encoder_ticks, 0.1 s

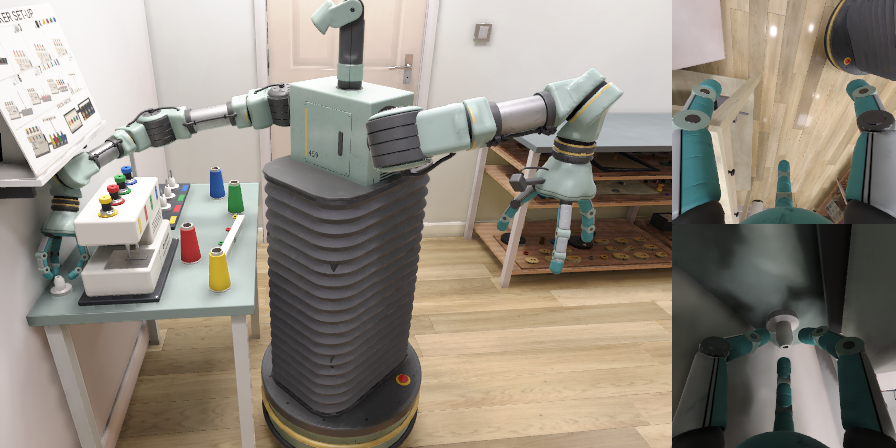R joints 76 45 -87 62 115 -60 -60, 676 -329 47, 39 32 -86, -1 94 35, 38, tips 0 -27 146, 24 14 146, -23 13 146. L joints 107 24 64 110 24 127 86, 162 586 311, 0 0 -100, 0 -100 0, 142, tips 0 82 147, 71 -41 147, -71 -41 147. Torso joints 270. Base. Camera 939 796 698, -66 -59 -46, -68 73 3
2910,2564,1060,2754,3352,1368,1371,38,0,-27,146,24,14,146,-23,13,146,3266,2321,2781,3298,2318,3491,3022,142,0,82,147,71,-41,147,-71,-41,147,270,0,0,2048

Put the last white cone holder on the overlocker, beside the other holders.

2925,2511,1034,2696,3339,1304,1358,39,0,-27,146,24,14,146,-24,14,146,3266,2321,2780,3298,2318,3491,3021,142,0,82,147,71,-41,147,-71,-41,147,270,0,0,2048
